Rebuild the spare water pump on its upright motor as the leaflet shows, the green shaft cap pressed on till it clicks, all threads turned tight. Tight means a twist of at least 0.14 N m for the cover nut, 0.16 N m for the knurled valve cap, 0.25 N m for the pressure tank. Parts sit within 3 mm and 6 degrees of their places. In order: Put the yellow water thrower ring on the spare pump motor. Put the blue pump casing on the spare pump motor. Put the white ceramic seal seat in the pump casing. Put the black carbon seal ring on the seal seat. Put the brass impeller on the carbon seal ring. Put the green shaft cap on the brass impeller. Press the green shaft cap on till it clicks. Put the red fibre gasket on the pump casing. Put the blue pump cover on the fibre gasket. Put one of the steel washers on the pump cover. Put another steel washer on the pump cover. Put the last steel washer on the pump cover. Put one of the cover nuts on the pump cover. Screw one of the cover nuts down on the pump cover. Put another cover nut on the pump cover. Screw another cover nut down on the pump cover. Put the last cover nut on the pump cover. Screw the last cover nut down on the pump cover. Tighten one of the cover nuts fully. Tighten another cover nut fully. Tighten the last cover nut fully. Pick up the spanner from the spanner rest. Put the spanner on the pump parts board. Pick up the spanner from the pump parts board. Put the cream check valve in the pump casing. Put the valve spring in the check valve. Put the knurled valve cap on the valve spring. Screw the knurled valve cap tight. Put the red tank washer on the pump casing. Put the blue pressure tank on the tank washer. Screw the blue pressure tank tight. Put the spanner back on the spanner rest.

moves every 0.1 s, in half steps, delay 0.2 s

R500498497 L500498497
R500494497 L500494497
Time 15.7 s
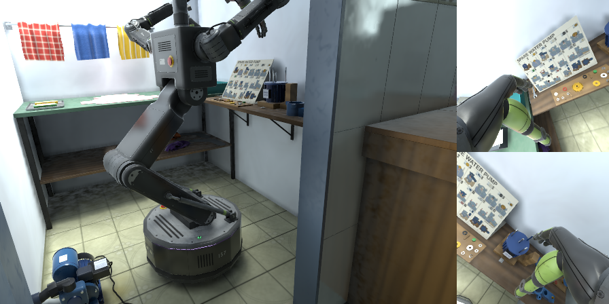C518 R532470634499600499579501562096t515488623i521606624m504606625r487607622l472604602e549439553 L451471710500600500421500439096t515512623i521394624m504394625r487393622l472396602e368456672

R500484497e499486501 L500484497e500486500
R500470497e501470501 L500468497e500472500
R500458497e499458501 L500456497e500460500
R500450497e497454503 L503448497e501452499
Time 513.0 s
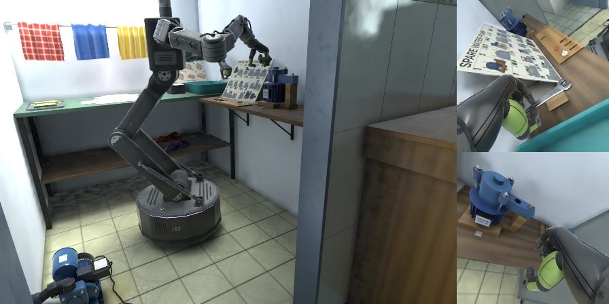C518 R537510602500600500598500522023t517521606i517573607m506544574r490540566l479539560e485488530 L491535797503600496450505586002t518466606i518443609m507455563r490457556l478458551e426485771

L489492488e481472506
L488492489e480468505
L484492491e479470503
L487492488e484474503
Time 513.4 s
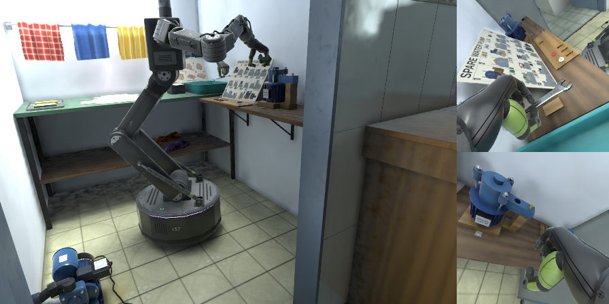C518 R537510602500600500598500522023t517521606i517573607m506544574r490540566l479539560e485488530 L488532794503600496450505586002t518466606i518443609m507455563r490457556l478458551e420479772

L492494485e490478504
L494494484499502499500t499493497e489484502
L491494484e486494502
L488492484499500501500e479502497
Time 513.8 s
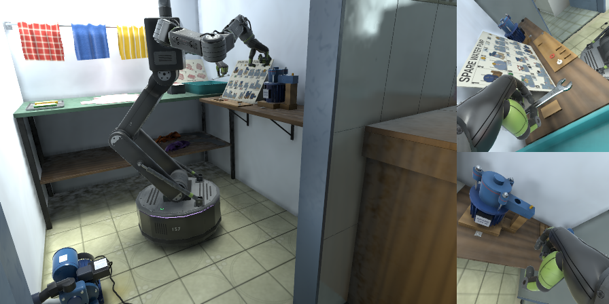C518 R537510602500600500598500522023t517521606i517573607m506544574r490540566l479539560e485488530 L486532791503600495450505586002t518466607i518443609m507455563r490457556l478458551e417474772

L479486468500496503500e458536492
L475480448501492501500e438560485
L482480438501480501500
L494480433503470503500
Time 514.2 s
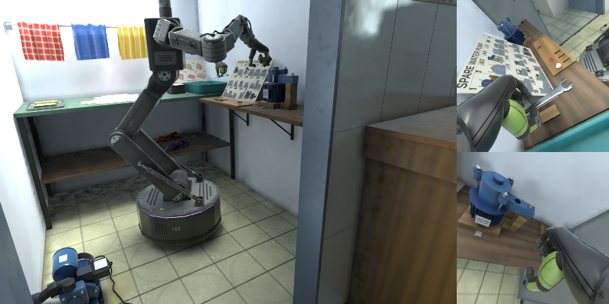C518 R537510602500600500598500522023t517521606i517573607m506544574r490540566l479539560e485488530 L483530787502600495448505585002t517466607i518443609m507455563r490457556l478458551e409481771

L507480432503466503500
L512482430501466501500
L515484430501466501500
L515484433501466501500e477510489
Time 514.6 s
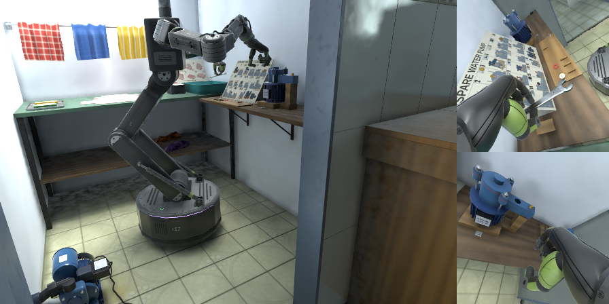C518 R537510602500600500598500522023t517521606i517573607m506544574r490540566l479539560e485488530 L482526773501600498431502572002t517466607i518443609m507455563r490457556l478458551e399490767

L512486444501472501500e483502493
L507490456501480501500e488502495
L504494475500488500500e495502497
hold
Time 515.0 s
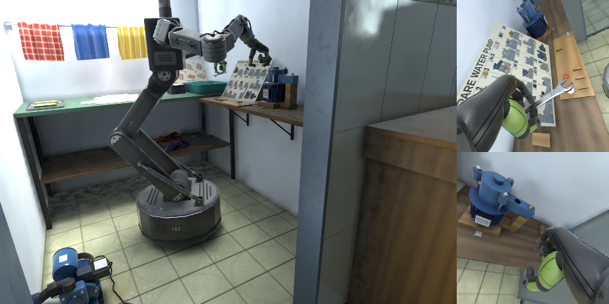C518 R537510602500600500598500522023t517521606i517573607m506544574r490540566l479539560e485488530 L485524760500600500417500556002t517466607i518443609m507455563r490457556l478458551e395491765

hold
hold
hold
Le507518496
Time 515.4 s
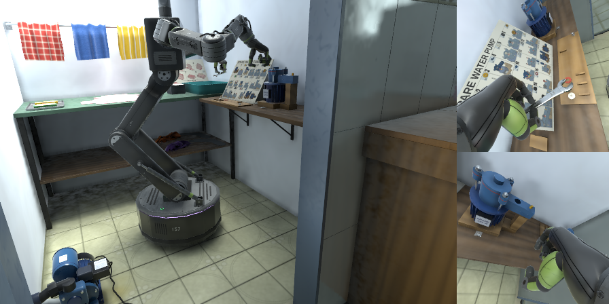C518 R537510602500600500598500522023t517521606i517573607m506544574r490540566l479539560e485488530 L486523758500600500415500553002t517466607i518443609m507455563r490457556l478458551e395491765

Le513540491
L499496499e519550488
Le522550486
Le526550484
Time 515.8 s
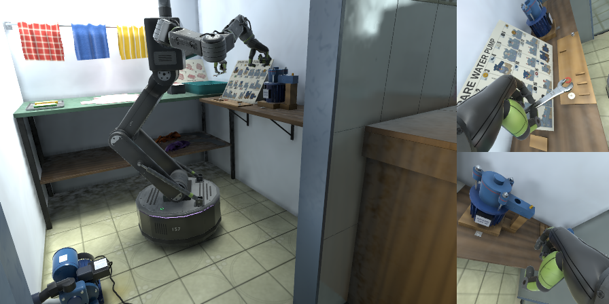C518 R537510602500600500598500522023t517521606i517573607m506544574r490540566l479539560e485488530 L486523758501600500415501553002t517466607i518443609m507455563r490457556l478458551e397498763

Le529552482
L497498497501500501500e532552479
Le537550478
Le541550477
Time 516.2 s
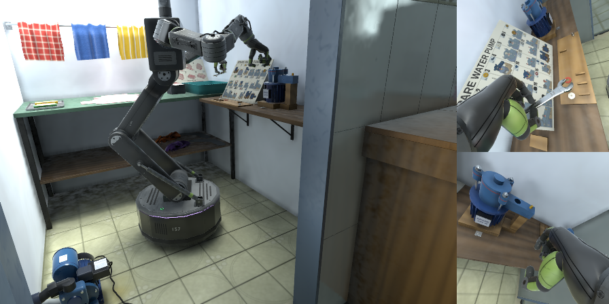C518 R537510602500600500598500522023t517521606i517573607m506544574r490540566l479539560e485488530 L486523758500600500415500553002t517466607i518443609m507455563r490457556l478458551e403509759

Le544548474
Le545544473
Le541534477
hold
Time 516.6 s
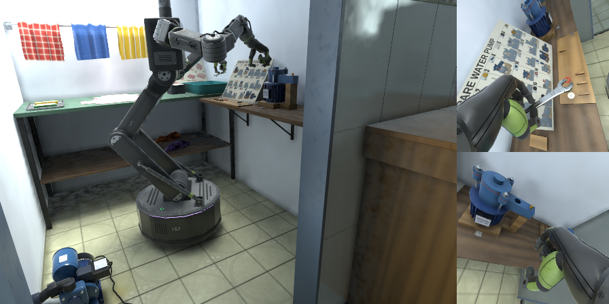C518 R537510602500600500598500522023t517521606i517573607m506544574r490540566l479539560e485488530 L485523758500600500415500553002t517466607i518443609m507455563r490457556l478458551e412520753

hold
hold
L508494482500494500500e493496504
L519492461500486500500e487488509
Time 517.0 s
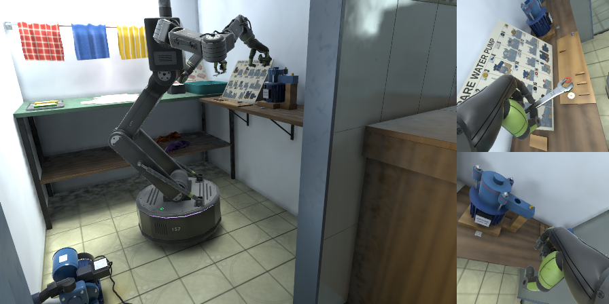C518 R537510602500600500598500522023t517521606i517573607m506544574r490540566l479539560e485488530 L486523758500600500415500553002t517466607i518443609m507455563r490457556l478458551e415522752

L529490445500478500500e482478516
L535488437500476500500e491480516
L536488433500474500500e511488512
L538488434499474499500
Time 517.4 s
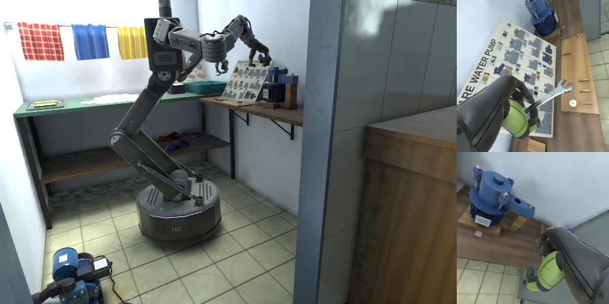C518 R537510602500600500598500522023t517521606i517573607m506544574r490540566l479539560e485488530 L490522750499600500409499542002t517466607i518443609m507455563r490457556l478458551e412518755

L538488434500474497500
L536486435501474499500
L536484435500474500500
L537482437499474499500
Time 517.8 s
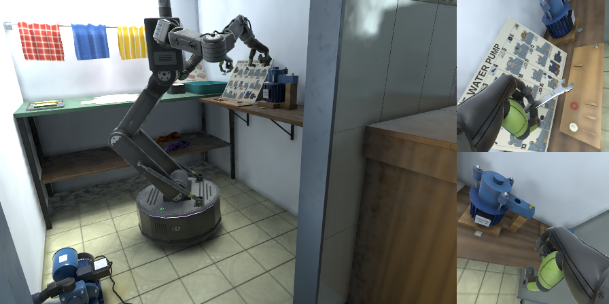C518 R537510602500600500598500522023t517521606i517573607m506544574r490540566l479539560e485488530 L500520734499600501403499522002t517466607i518443608m507455563r490457556l478458551e419516757

L539480438500474497500e574490501
L539476438502474496500e584494492
L539474438500472494500e587482492
L539472441502472493500e588470494
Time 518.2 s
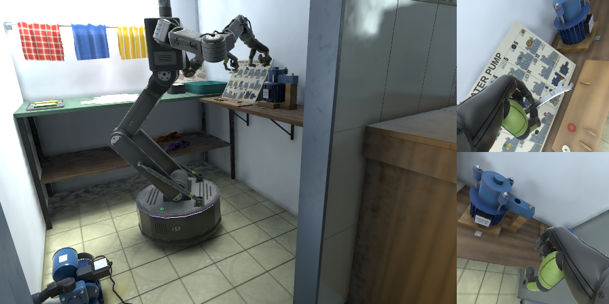C518 R537510602500600500598500522023t517521606i517573607m506544574r490540566l479539560e485488530 L507517722500600501400500506002t517466607i518443608m507455563r490457556l478458551e435512758

L540470443502474493500e591466485
L540468443502474493500e595466477
L540466443502474493500e595464468
L539468444502474493500e591462461
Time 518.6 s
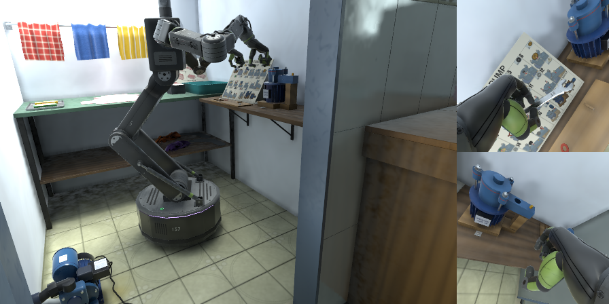C518 R537510602500600500598500522023t517521606i517573607m506544574r490540566l479539560e485488530 L516511710504600503401504486002t517466607i518443608m507455563r490457556l478458551e455506755

L540470443502474493500e586448461
L539474444503474495500e578424470
L535482452502474496500e564414478
L532492461499476499500e549424477
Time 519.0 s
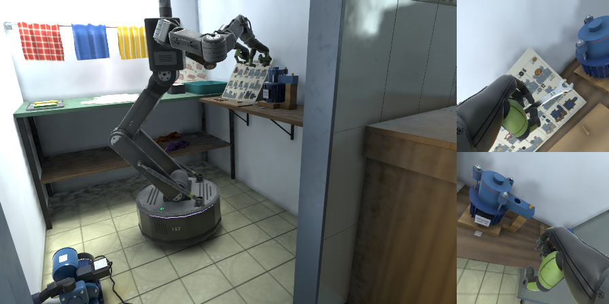C518 R537510602500600500598500522023t517521606i517573607m506544574r490540566l479539560e485488530 L526505698508600506406509467002t517466607i518443608m507455563r490457556l478458551e473494747

L529500466497476500500e541438474
L527504468496474501500e539448468
L527508470496474501500e536454462
L527510470497474503500e535460458
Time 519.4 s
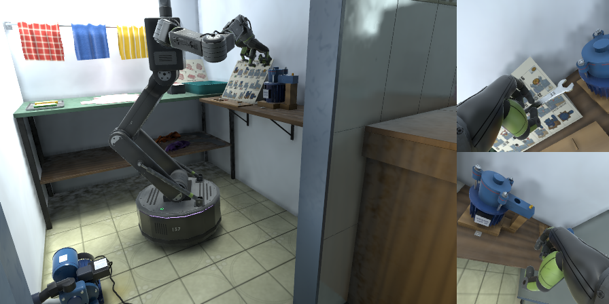C518 R537510602500600500598500522023t517521606i517573607m506544574r490540566l479539560e485488530 L533504689507600507414510450002t517466607i518443608m507455563r490457556l478458551e483480741

L524510473499476501500e531468459
L521508476497480500500e525482462
L511502485e514490477
L502500496500496500500
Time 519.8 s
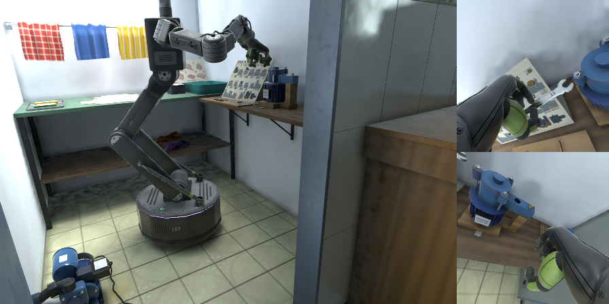C518 R537510602500600500598500522023t517521606i517573607m506544574r490540566l479539560e485488530 L539507683504600506425507435002t517466607i518443608m507455563r490457556l478458551e490473733

hold
hold
hold
hold
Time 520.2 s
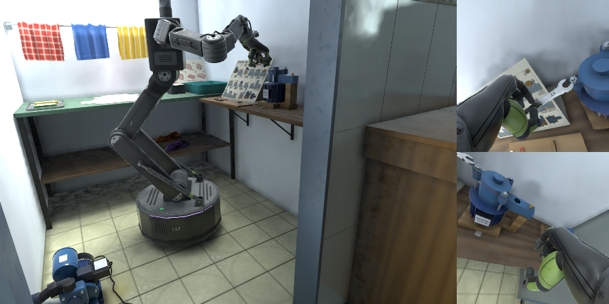C518 R537510602500600500598500522023t517521606i517573607m506544574r490540566l479539560e485488530 L540507682504600506427507432002t517466607i518443608m507455563r490457556l478458551e490472732

L497498503
L497500503
hold
L497498503
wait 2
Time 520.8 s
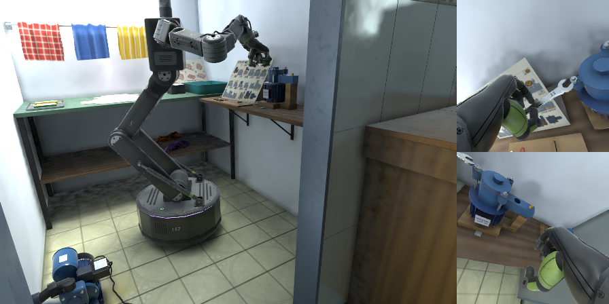C518 R537510602500600500598500522023t517521606i517573607m506544574r490540566l479539560e485488530 L540508682504600506427507432002t517466607i518443608m507455563r490457556l478458551e490473732

Le498486504
Re500496500 Le498462504
L500496500e497446505
Le497442500
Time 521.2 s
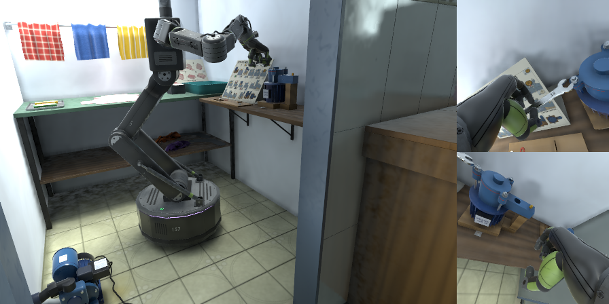C518 R537510602500600500598500522023t517521606i517573607m506544574r490540566l479539560e485488530 L540508682504600506427507432002t517466607i518443608m507455563r490457556l478458551e490469733

Le494436500
Le493436495
L497496500e490436495
Le492450494
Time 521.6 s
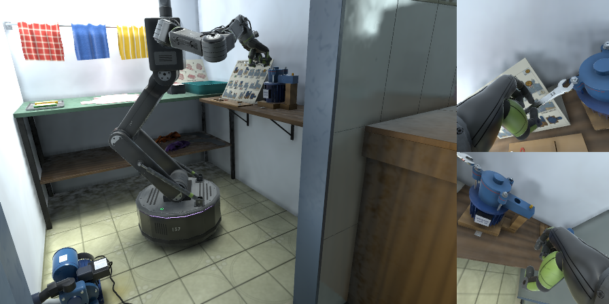C518 R537510602500600500598500522023t517521606i517573607m506544574r490540566l479539560e485488530 L540508682504600506427507432002t517466607i518443608m507455563r490457556l478458551e489456733

hold
hold
L497498500500498500500
L495500494499488501500
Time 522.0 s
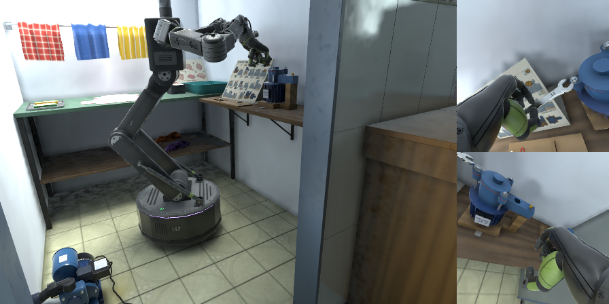C518 R537510602500600500598500522023t517521606i517573607m506544574r490540566l479539560e485488530 L540508682504600506427507432002t517466607i518443608m507455563r490457556l478458551e488449732

L489502485499478501500
L487504479499472501500e516488461
L488504481499472501500e514478458
L494504487500480500500e510482467
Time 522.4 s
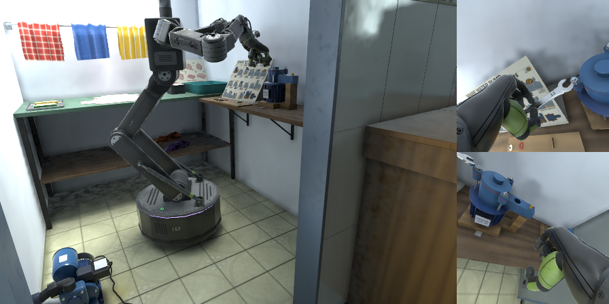C518 R537510602500600500598500522023t517521606i517573607m506544574r490540566l479539560e485488530 L538508680502600506435506425002t517466607i518443608m507455563r490457556l478458551e490449726

L499508493500488500500e507490478
hold
hold
hold
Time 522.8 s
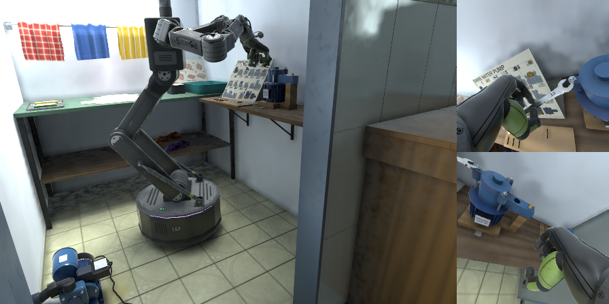C518 R537510602500600500598500522023t517521606i517573607m506544574r490540566l479539560e485488530 L538510677501600506445505417002t517466607i518443608m507455563r490457556l478458551e492446721

hold
hold
L499498499500498500500e500494492
L501500499501498501500e502490485
L503500500501498501500e501488486
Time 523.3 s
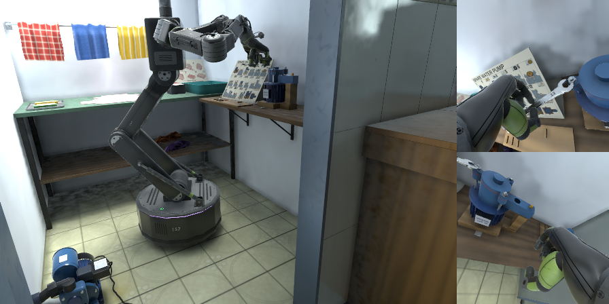C518 R537510602500600500598500522023t517521606i517573607m506544574r490540566l479539560e485488530 L538510677501600506445505417002t517466607i518443608m507455563r490457556l478458551e492446721

L506498500e501488489
L506498500
L507498499
L507500499
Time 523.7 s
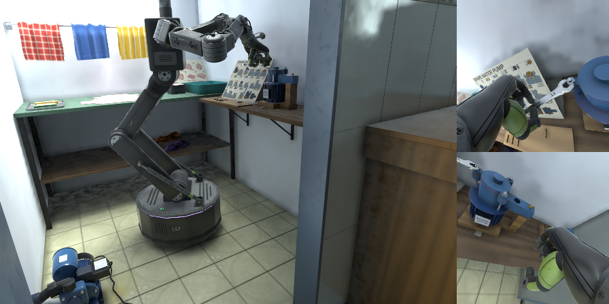C518 R537510602500600500598500522023t517521606i517573607m506544574r490540566l479539560e485488530 L539511677500600506446505416002t517466607i518443608m507455563r490457556l478458551e492443719

L506500500
hold
L499498501
hold
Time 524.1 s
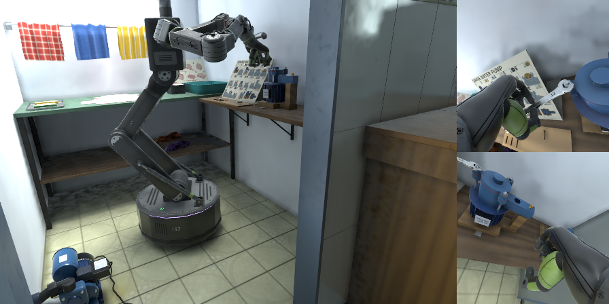C518 R537510602500600500598500522023t517521606i517573607m506544574r490540566l479539560e485488530 L541511676500600506446505416002t517466607i518443608m507455563r490457556l478458551e492444718

hold
L500498503500504500500t500491496i503511493
L504498504500508500500i503511492
L505496509500514500500
L505496512500518500500t502490494i496506497
L508498517500524500500t502494497i497501502
